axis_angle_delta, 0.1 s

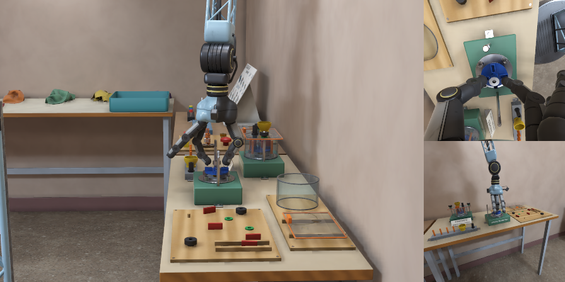R 531 -100 104, 0 1 -100, -89 45 1, 30, tips 0 -28 176, 30 124 157, 0 25 178, -30 124 157. Camera 5 -1648 484, 31 93 -20, 95 -31 0

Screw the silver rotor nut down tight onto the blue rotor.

position: 0.0 -0.1 -0.1; rotation: 0.00 -0.01 1.00 27.0; gripper: 2.9; thumb: 0.0 0.0 0.0; index: 0.0 -0.1 0.0; middle: 0.0 0.0 0.0
